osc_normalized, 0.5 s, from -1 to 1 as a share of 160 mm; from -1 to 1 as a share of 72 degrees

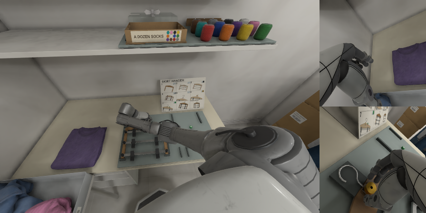R 647 -180 808, 0 0 -100, -23 -97 0, 35, tips 14 25 134, 26 76 135, 7 77 135, -11 45 64. L 495 450 1171, 0 0 -100, -100 0 0, 104, tips 9 10 133, 25 -112 135, 6 -113 135, -11 -113 131. Base. Head -29 46. Camera 126 -35 1535, 61 -34 -72, -48 -88 0

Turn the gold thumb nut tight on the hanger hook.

[0.005, -0.003, -0.004, 0.004, 0.005, 0.756, 0.30, 0.000, 0.000, 0.000, 0.000, 0.000, 0.000, 0.000, -0.012, 0.005, 0.008, -0.018, 0.038, -0.002, 0.000, 0.001, 0.000, 0.000, 0.000, -1.00, 0.000, 0.000, 0.000, 0.000, 0.000, 0.000, 0.000, 0.000, 0.000, 0.000, 0.000, 0.000, 0.000, 0.000, 0.000, 0.000, 0.000]
